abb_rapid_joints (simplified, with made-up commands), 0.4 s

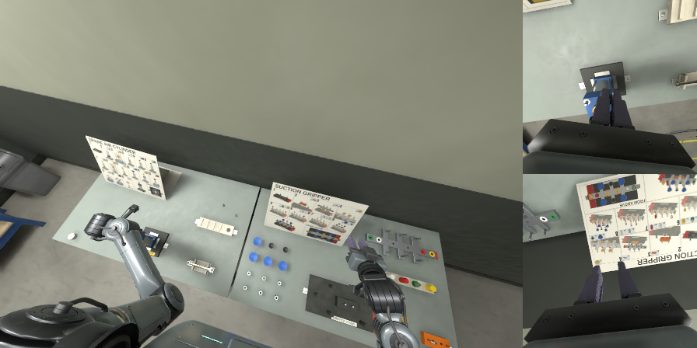R joints -38 12 11 136 -20 -51 26, 363 -300 314, 71 0 -71, 0 100 -1, 30. L joints -5 -3 57 99 36 -95 67, 179 573 169, 0 0 -100, -35 -94 0, 9. Torso joints 700. Base. Head 15 64. Camera 220 16 992, 42 11 -90, 26 -97 0
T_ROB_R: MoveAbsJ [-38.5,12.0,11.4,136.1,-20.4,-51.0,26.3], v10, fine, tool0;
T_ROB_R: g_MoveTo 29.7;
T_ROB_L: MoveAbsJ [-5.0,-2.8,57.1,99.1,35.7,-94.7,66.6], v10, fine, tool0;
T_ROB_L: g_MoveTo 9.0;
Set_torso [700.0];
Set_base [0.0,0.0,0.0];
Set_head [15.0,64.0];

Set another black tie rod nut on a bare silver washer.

T_ROB_L: MoveAbsJ [-3.7,-6.5,64.5,101.7,11.7,-94.3,27.8], v80, fine, tool0;
T_ROB_L: g_MoveTo 6.4;
Set_base [-0.2,0.2,0.0];
Set_head [15.1,64.0];
